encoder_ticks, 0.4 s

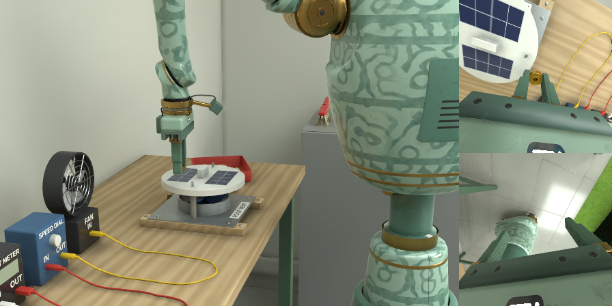R joints 7 -2 11 95 135 123 126, 372 -293 -9, 0 0 -100, 0 -100 0, 110. L joints 8 123 -76 129 84 -21 91, 115 515 155, 0 0 -100, -91 41 0, 23. Torso joints 471. Base. Camera -1179 735 545, 93 -24 -27, -25 -97 -1
2129,2025,2179,3124,3579,3444,3479,110,2134,3450,1189,3512,2999,1814,3089,23,471,0,0,2048

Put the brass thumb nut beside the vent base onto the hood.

2129,2024,2180,3122,3581,3440,3480,110,2238,3390,1168,3549,2916,1682,3753,0,472,0,0,2048
